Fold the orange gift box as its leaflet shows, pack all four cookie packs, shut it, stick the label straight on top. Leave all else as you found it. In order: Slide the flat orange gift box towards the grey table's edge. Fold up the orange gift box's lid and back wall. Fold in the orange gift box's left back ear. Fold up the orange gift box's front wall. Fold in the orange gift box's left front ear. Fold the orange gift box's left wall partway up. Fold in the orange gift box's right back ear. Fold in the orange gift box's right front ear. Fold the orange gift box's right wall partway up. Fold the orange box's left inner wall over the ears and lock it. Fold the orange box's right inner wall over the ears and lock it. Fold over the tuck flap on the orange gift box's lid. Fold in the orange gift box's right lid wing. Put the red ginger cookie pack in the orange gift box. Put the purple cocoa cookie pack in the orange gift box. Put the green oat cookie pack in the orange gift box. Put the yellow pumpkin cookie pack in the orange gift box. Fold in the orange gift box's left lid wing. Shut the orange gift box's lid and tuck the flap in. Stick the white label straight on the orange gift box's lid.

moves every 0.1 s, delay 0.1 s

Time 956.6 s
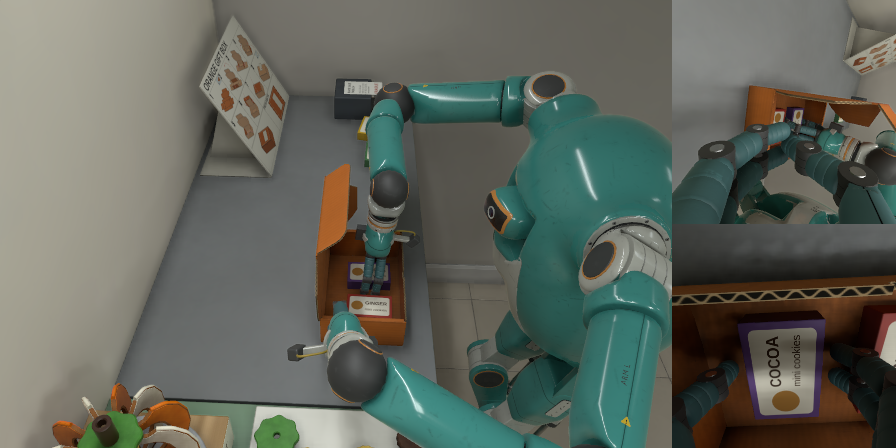C543 R518724456488599501494500400081t500451646i512550647m488548647e534664530 L501683388493565576494424564000t500506645i512497646m488497646e572663317

Ri500498500
R500498500i500494501
R501488500
R503476500i500496500
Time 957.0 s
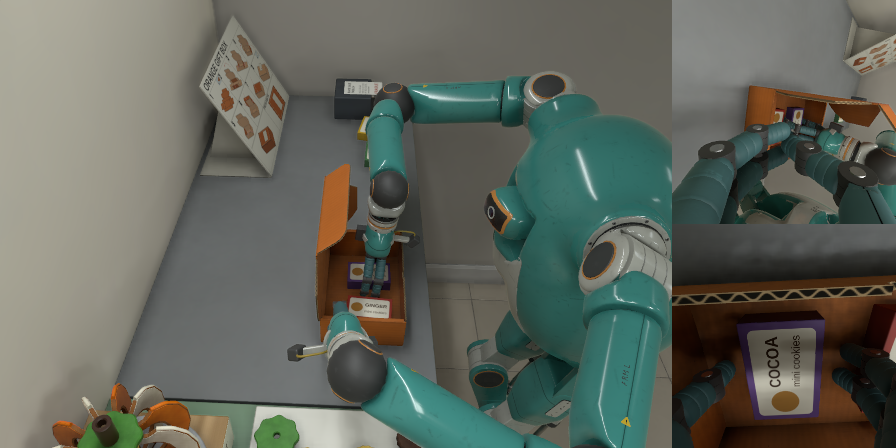C543 R518724456488599501494500400085t500449646i512554646m488550647e534664530 L501683388493565576494424564000t500506645i512497646m488497646e572663317

R504460500
R507450502
R515456514
R523472529500501500500
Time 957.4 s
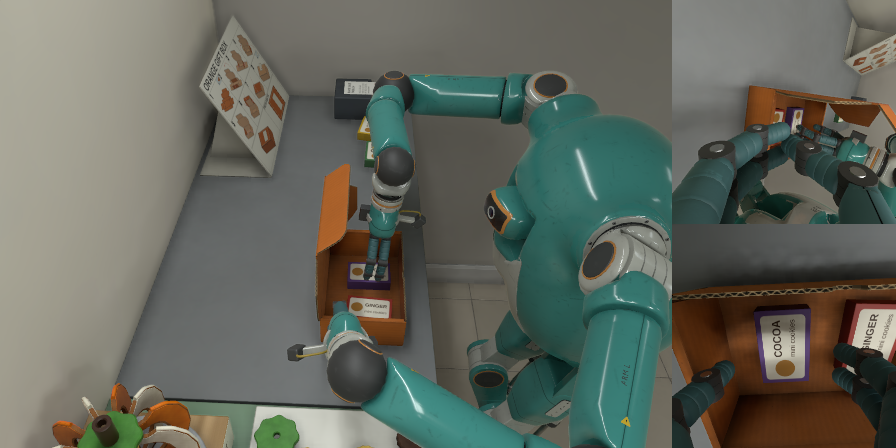C543 R520708456488599500494500400084t500449646i512550647m488550647e533655530 L501683388493565576494424564000t500506645i512497646m488497646e572663317

R521486543500505500500
R514494553501509500500
R507499557501512499500
R503500559500515499500e534492553
